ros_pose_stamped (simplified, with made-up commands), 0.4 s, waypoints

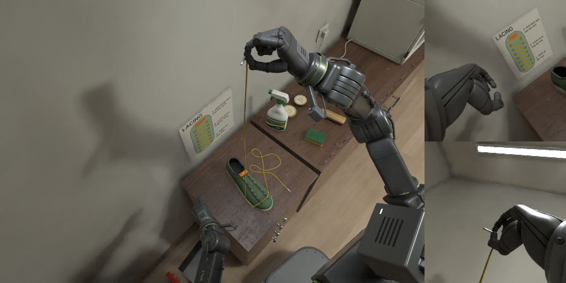R 495 77 933, 71 70 -11, 14 1 99, 0, tips 15 32 90, 16 43 92, 6 37 54, -8 36 48, -18 34 44. L 534 243 252, 43 -21 -88, -90 2 -44, 4, tips 15 -27 90, 15 -52 91, 6 -36 62, -8 -34 55, -18 -33 50. Base. Camera 193 322 1295, 46 -22 -86, -59 -80 -10
right_pose: {position: {x: 0.4947, y: 0.0769, z: 0.9329}, orientation: {x: 0.319, y: 0.674, z: 0.626, w: 0.228}}
right_gripper: {position: 0.0000}
right_thumb: {thumb_x: 0.0147, thumb_y: 0.0318, thumb_z: 0.0903}
right_index: {index_x: 0.0164, index_y: 0.0433, index_z: 0.0919}
right_middle: {middle_x: 0.0056, middle_y: 0.0374, middle_z: 0.0544}
right_ring: {ring_x: -0.0082, ring_y: 0.0356, ring_z: 0.0484}
right_little: {little_x: -0.0183, little_y: 0.0342, little_z: 0.0444}
left_pose: {position: {x: 0.5344, y: 0.2426, z: 0.2517}, orientation: {x: -0.663, y: 0.707, z: -0.230, w: 0.085}}
left_gripper: {position: 0.0040}
left_thumb: {thumb_x: 0.0146, thumb_y: -0.0274, thumb_z: 0.0905}
left_index: {index_x: 0.0149, index_y: -0.0517, index_z: 0.0913}
left_middle: {middle_x: 0.0056, middle_y: -0.0363, middle_z: 0.0619}
left_ring: {ring_x: -0.0084, ring_y: -0.0338, ring_z: 0.0554}
left_little: {little_x: -0.0182, little_y: -0.0333, little_z: 0.0498}
base: {forward: 0.0000, left: 0.0000, turn_left: 0.000}

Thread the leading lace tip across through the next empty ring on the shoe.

right_pose: {position: {x: 0.4852, y: 0.0774, z: 0.9852}, orientation: {x: 0.320, y: 0.671, z: 0.628, w: 0.229}}
right_gripper: {position: 0.0002}
right_thumb: {thumb_x: 0.0157, thumb_y: 0.0355, thumb_z: 0.0890}
right_index: {index_x: 0.0169, index_y: 0.0393, index_z: 0.0895}
right_middle: {middle_x: 0.0056, middle_y: 0.0374, middle_z: 0.0543}
right_ring: {ring_x: -0.0083, ring_y: 0.0357, ring_z: 0.0482}
right_little: {little_x: -0.0179, little_y: 0.0342, little_z: 0.0452}
left_pose: {position: {x: 0.5343, y: 0.2435, z: 0.2514}, orientation: {x: -0.663, y: 0.707, z: -0.230, w: 0.084}}
left_gripper: {position: 0.0053}
left_thumb: {thumb_x: 0.0145, thumb_y: -0.0274, thumb_z: 0.0905}
left_index: {index_x: 0.0148, index_y: -0.0522, index_z: 0.0917}
left_middle: {middle_x: 0.0055, middle_y: -0.0363, middle_z: 0.0614}
left_ring: {ring_x: -0.0087, ring_y: -0.0342, ring_z: 0.0554}
left_little: {little_x: -0.0182, little_y: -0.0336, little_z: 0.0481}
base: {forward: 0.0001, left: -0.0001, turn_left: -0.001}
